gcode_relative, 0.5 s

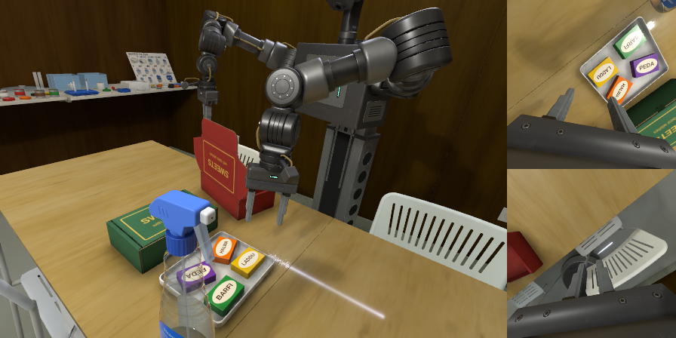R 483 -270 182, 0 0 -100, -12 -99 0, 18. L 609 310 106, 16 8 -98, 85 -52 9, 62. Base. Camera 930 698 457, -53 -74 -42, -83 56 7

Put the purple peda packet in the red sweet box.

T2 G91 G1 X121.5 Y0.2 Z-22.8 A12.1 B-5.0 C-43.8 S61.9
